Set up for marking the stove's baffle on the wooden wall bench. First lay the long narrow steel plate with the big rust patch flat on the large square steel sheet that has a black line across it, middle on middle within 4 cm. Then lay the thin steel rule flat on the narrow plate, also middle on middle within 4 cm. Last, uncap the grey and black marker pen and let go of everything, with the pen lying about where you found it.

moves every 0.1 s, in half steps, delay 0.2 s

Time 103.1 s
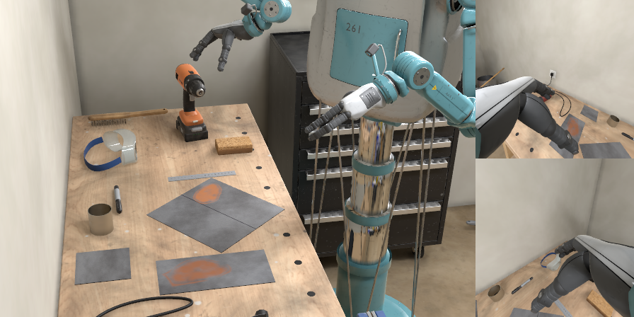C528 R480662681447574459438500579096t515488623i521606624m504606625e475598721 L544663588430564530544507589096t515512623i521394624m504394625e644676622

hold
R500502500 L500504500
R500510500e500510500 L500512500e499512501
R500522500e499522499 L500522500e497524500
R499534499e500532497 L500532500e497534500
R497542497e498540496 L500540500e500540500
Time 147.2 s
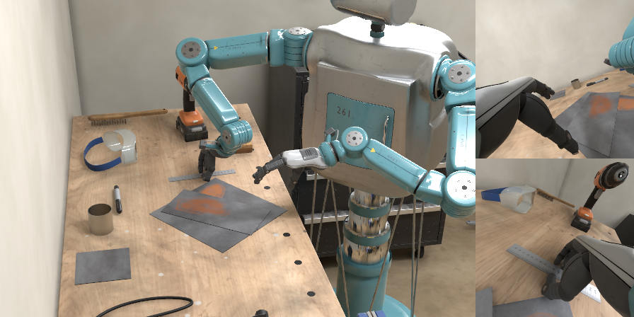C528 R472758696467594491474500597012t517526606i518563608m506544575e467677727 L523725631444581514578547543096t515512623i521394624m504394625e631716599

Rt500504498i501495497m500500497
Rt500506498i501493497
Rt500505498m500500497
R499504501i501493497m500500497
Rm500500497
hold
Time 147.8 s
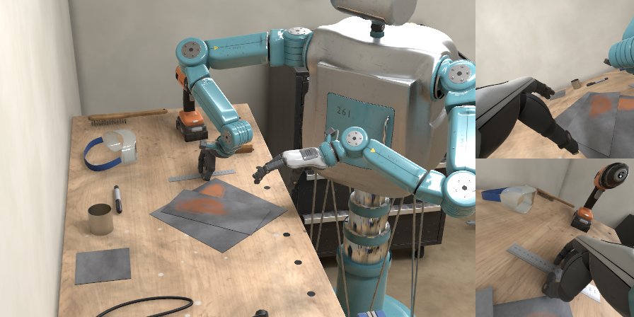C528 R472758696467594491474500597011t518528607i518563608m506544571e467677727 L523725631444581514578547543096t515512623i521394624m504394625e631716599

Rm500500497
hold
R500500500
R499500501m500500497
R497496500
R497482500i501493497m500500497
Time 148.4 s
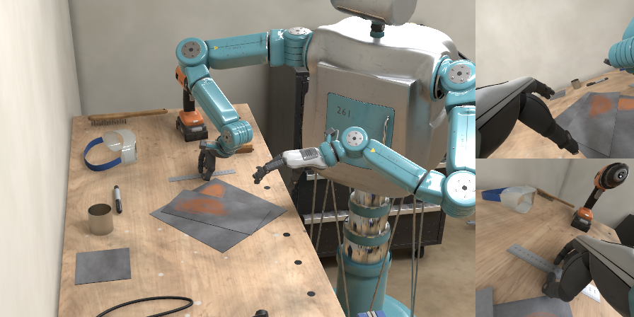C528 R472758696467594491474500597011t518528607i518564608m506544567e467677727 L523725631444581514578546543096t515512623i521394624m504394625e631716599

R500468497500502500500t499501498i501495497m500501498
R503462484500506500500i501496498m500501499
R506464470500514500500t499500499m500501501
R510474447500522500500m500500502
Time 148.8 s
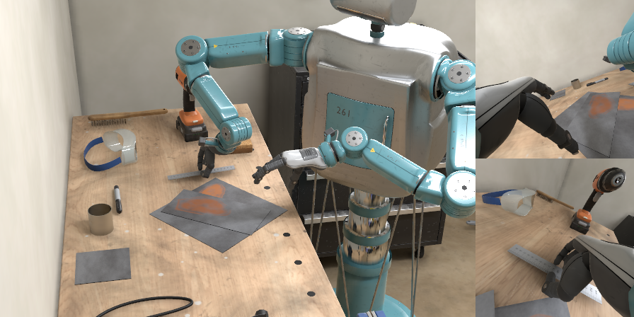C528 R472755696467594491475501597011t518528607i518564608m506544564e467676729 L523725631444582514578546543096t515512623i521394624m504394625e631716599

R515486427501530501500t499501499e505490413
R520496413501534501500e513490396
R521500405500538500500t500502499e521496396
R522502404499538499500t500503498i500496498m500500499e530494398
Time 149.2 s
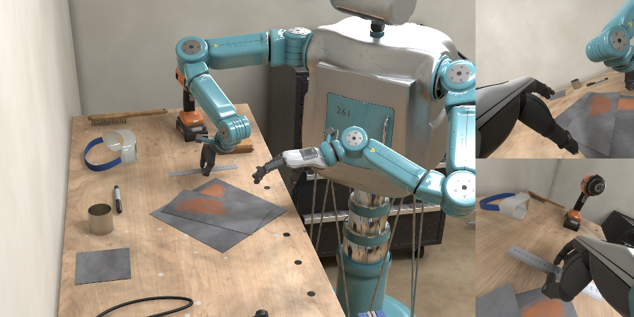C528 R474749686466594496489500599012t517527607i518563608m506545565e467674718 L523725631444582514578546543096t515512623i521394624m504394625e630716599

R521504405500538500500i500495498e536500403
R519504404499538501500t500504498i501494498m500500498
R519504407499538501500t500504498i501493497
R516502417499534499500
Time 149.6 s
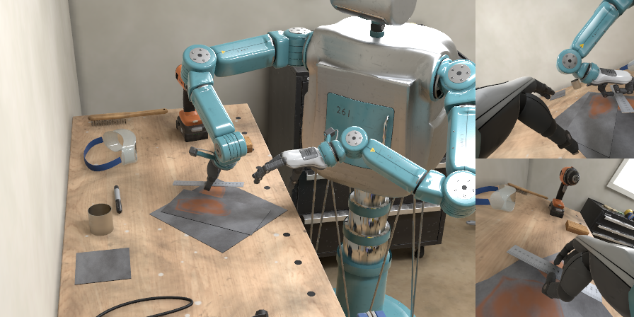C528 R479749667466594506517500599011t517528607i518563608m506545565e474673696 L523725631444582514578547543096t515512623i521394624m504394625e631716599

R514502434499528499500t500504497e542512441
R508502456499518501500e533500457
R503502473499510501500t499503498m500501499e521496473
R501500487t499501498i501496498
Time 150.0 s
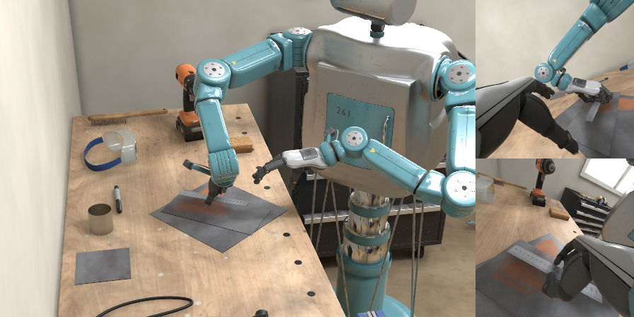C528 R483750650469594515541499591011t518528607i518564608m506544563e483677681 L523725631444582514578546543096t515512623i521394624m504394625e630716599

Rt499500498m500500501
Rm500499502
Rt499501499m500499503
hold
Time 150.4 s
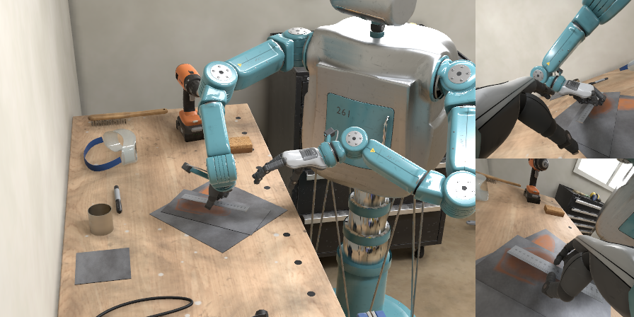C528 R483750646470594516545500589012t518528606i518563608m506545563e486677677 L523725631444582514578546543096t515512623i521394624m504394625e630716599

R500504500
R500512500
R500522500
R500530500
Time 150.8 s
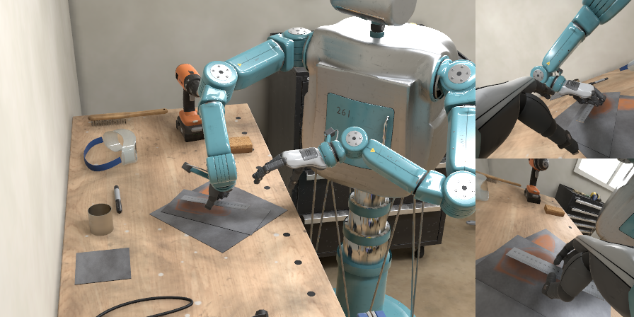C528 R483751646470594515545500589012t517527606i518563608m506544565e486677677 L523725631444581514578546543096t515512623i521394624m504394625e630716599

R500528500
R500520500
R500512500
hold
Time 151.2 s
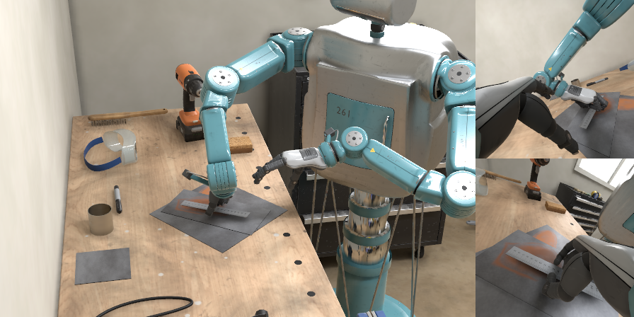C528 R483756646470594515545500589012t517527606i518563608m506544565e488680676 L523725631444582514578546543096t515512623i521394624m504394625e630716599

Rt500501499i500498499
Rt500500501i500499500
Rt500499500i500501500
Rt500498500i500502500
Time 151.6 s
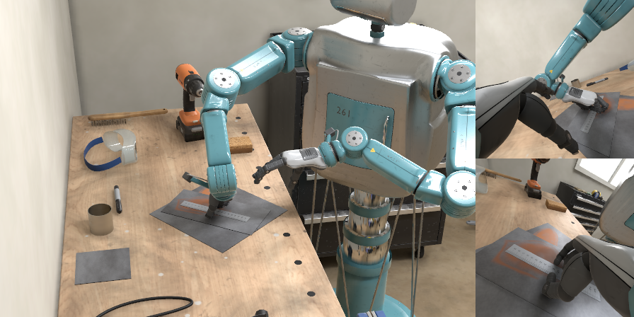C528 R483757646469594515545500589012t517527606i518563608m506544565e488681676 L523725631444581514578546543096t515512623i521394624m504394625e630716599

Rt500497500i500503500
Rt499496500i499504500
Rt498491500i499510499m500499503
Rt497490500i498510499m500499506
Rt499491500m500500506
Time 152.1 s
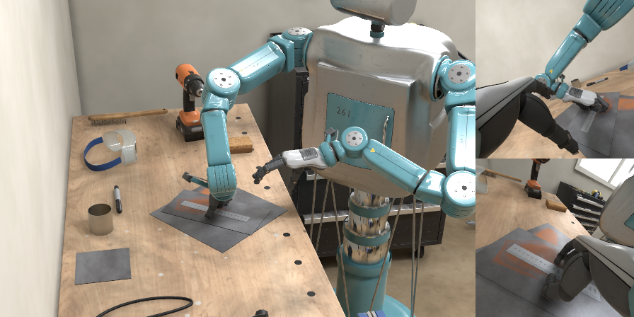C528 R483757646470594515545500589015t517525606i518566608m506544565e488681676 L523725631444582514578546543096t515512623i521394624m504394625e630716599

Ri500502500m500500505
Ri500499500m500500503
Rt501498499m500500502
hold
